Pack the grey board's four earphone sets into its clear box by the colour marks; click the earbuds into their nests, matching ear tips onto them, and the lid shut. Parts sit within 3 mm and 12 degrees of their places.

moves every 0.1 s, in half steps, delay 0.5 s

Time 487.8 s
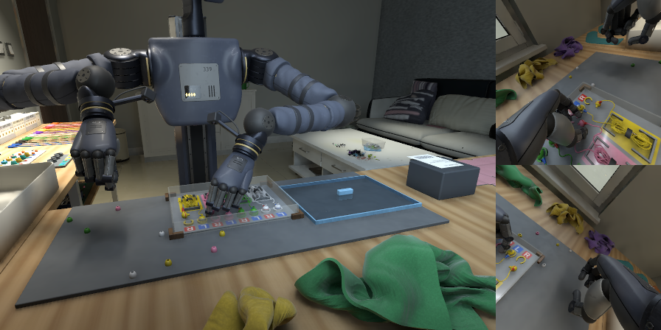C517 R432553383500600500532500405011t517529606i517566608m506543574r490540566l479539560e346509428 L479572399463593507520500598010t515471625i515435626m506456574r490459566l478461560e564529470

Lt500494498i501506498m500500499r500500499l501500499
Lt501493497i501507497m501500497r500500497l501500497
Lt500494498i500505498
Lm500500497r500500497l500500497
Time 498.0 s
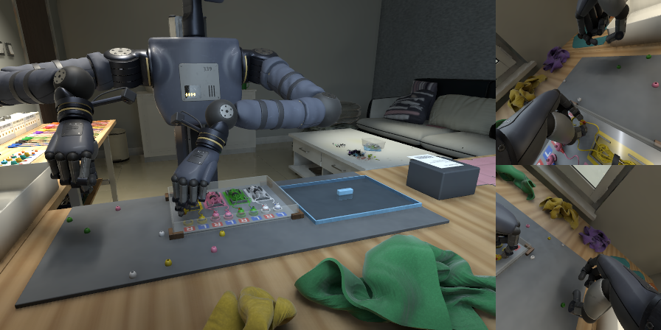C517 R423553380500600500532500405011t517529606i517566608m506543574r490540566l479539560e340507434 L464569395489599501537503593003t515467625i516442626m506456569r490459561l478460555e549524456

L506516508471536481500
L503518503484518491500
hold
L500504500
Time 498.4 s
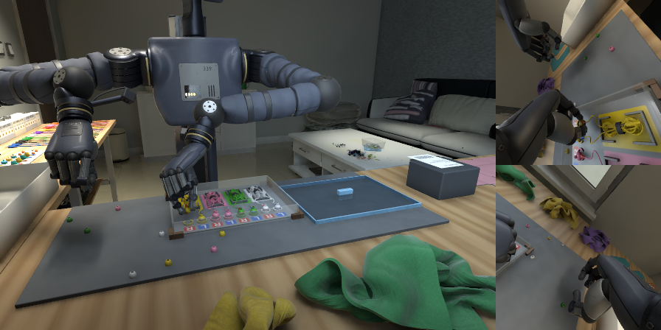C517 R423553380500600500532500405011t517529606i517566608m506543574r490540566l479539560e340507434 L465569396523592468578502563003t515467625i516442626m506456569r490459561l478460555e548514452

L500500500500500500500
hold
Lt499495499
Lt499497500i500502499m500500501r500500501l501501501
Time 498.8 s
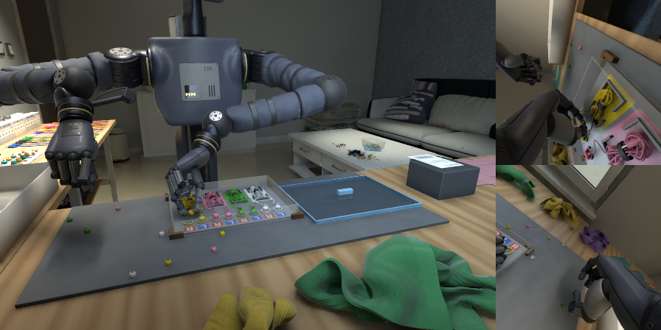C517 R423553380500600500532500405011t517529606i517566608m506543574r490540566l479539560e340507434 L466571397525577441592500539002t516467624i516442626m506456569r490459561l478460555e552515455

Lt499500500i499498499m500500502r500500502l500500502
Lt499502500i499496499m500500502r500501505l500500502
Lt500502500i500496500m500500502r500501503l500500502
Lt500502500i500496500m500500502r500500502
Li500498500m500500502r500500501l500500501
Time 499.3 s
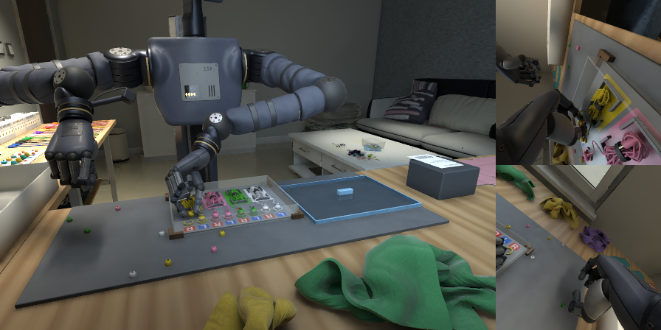C517 R423553380500600500532500405011t517529606i517566608m506543574r490540566l479539560e340507434 L466572397524577441592500538002t516467624i516442626m506456569r490459561l478460555e552515455

Lm500500502l500500501
hold
hold
Ll501501501
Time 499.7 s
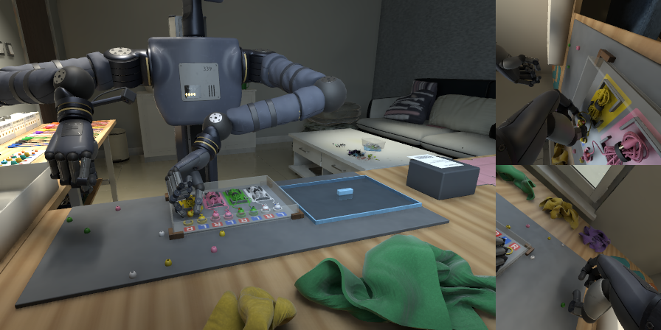C517 R423553380500600500532500405011t517529606i517566608m506543574r490540566l479539560e340507434 L466572397524577441592500538006t515468624i515439625m506456571r490460565l478460558e552515455

Li499499501
hold
hold
R480500492 L501478501t500502500i500498499
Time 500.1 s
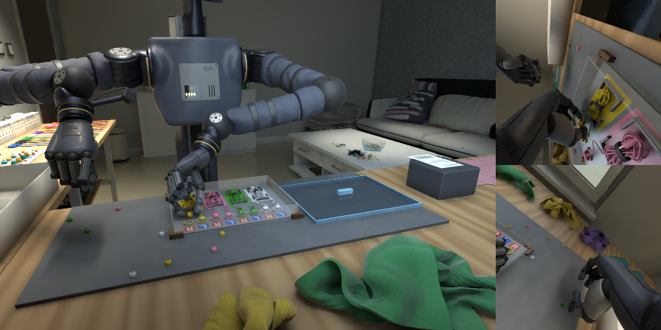C517 R423553380500600500532500405011t517529606i517566608m506543574r490540566l479539560e340507434 L466572397524577441592500538007t515469624i516438625m506456574r490460566l478460559e552515455

R461500486 L501458499501498501500
R453498486 L501446496512484508500
R459498489 L501450490526470516500i500499500e491462486
R477500492 L504466484545460528500
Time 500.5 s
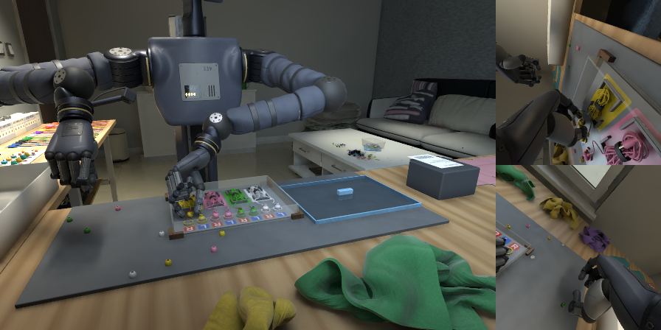C517 R423553380500600500532500405011t517529606i517566608m506543574r490540566l479539560e340507434 L466572397524577441592500538008t515469624i515437626m506456574r490460566l479461560e552515455

R491502498 L508484480560456541500
L512496481567462554500
L513498482566472558500
L511498485554482550500
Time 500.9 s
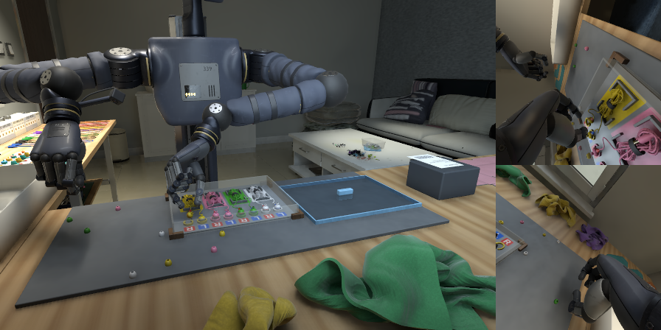C517 R416553378500600500532500405011t517529606i517566608m506543574r490540566l479539560e336505438 L466565397525579444590501543010t515471624i515435625m506456574r490460566l479461560e552511454

L508500491537488537500
R500500500 L503500497519494520500
hold
hold
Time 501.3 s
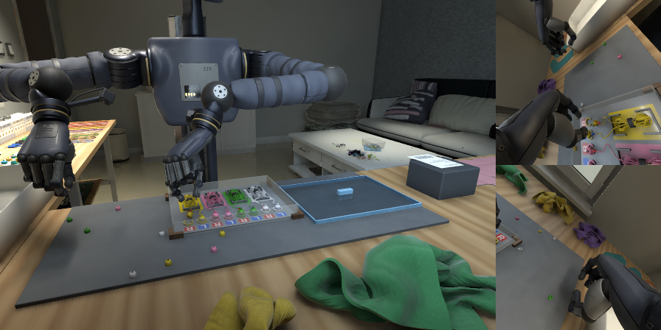C517 R413553377500600500532500405011t517529606i517566608m506543574r490540566l479539560e335504440 L467561394510599487574502568010t515471624i515435625m506456574r490460566l479461560e552509453

hold
hold
hold
L500500500
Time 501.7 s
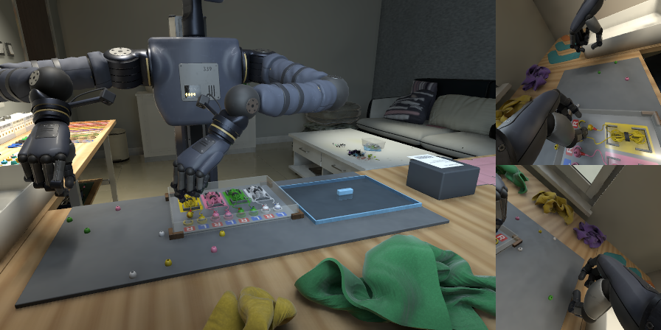C517 R413553377500600500532500405011t517529606i517566608m506543574r490540566l479539560e335504440 L468561393482597516566500575010t515471624i515435625m506456574r490460566l479461560e554515456

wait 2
L497514503504490504500
L496528507509482511500
L497536506
L500536503503494503500
L500536500
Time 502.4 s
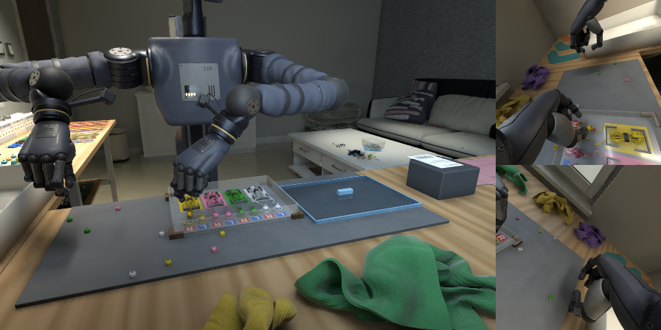C517 R413553377500600500532500405011t517529606i517566608m506543574r490540566l479539560e335504440 L468561393481597516566500575010t515471624i515435625m506456574r490460566l479461560e554515456

L500532500500500500500
L500520500
hold
hold
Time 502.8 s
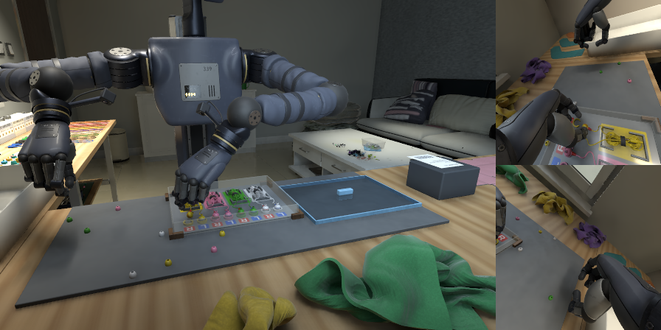C517 R413553377500600500532500405011t517529606i517566608m506543574r490540566l479539560e335504440 L467566394475595518560500580010t515471624i515435625m506456574r490460566l479461560e554519457

hold
Lt500498500
Lt500495500i500504500
hold
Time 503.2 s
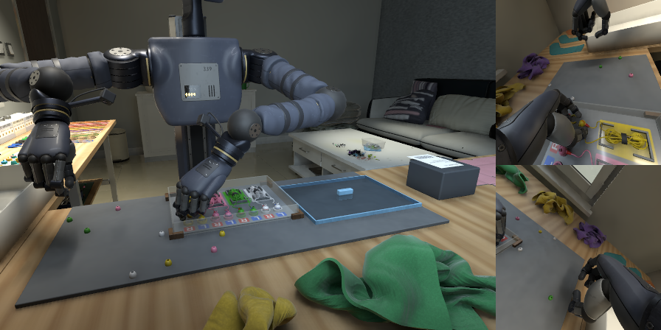C517 R413553377500600500532500405011t517529606i517566608m506543574r490540566l479539560e335504440 L467572394475595519560500580010t515471624i515435625m506456574r490460566l479461560e553522458

Lt500496500
Lt500496500i500504500
Lt500496500i500504500
Lt500499500i500501500
Lt501495498i501504498m500501499r500499498l500500499
Lt501494498i501505498m500500497r500500497l500500497
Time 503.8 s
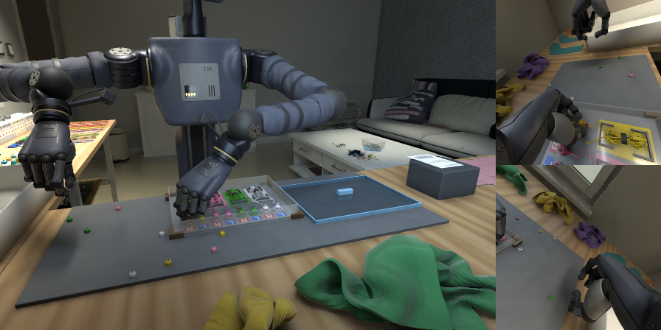C517 R413553377500600500532500405011t517529606i517566608m506543574r490540566l479539560e335504440 L467572394475595519560500580005t515467624i515438625m506456574r490460566l479461560e553522458

Lt501492498i501507498
Lt500493498m500500497r500500497l501500497
Lm500500497r500500497l501499497
Lm500500497r500500497
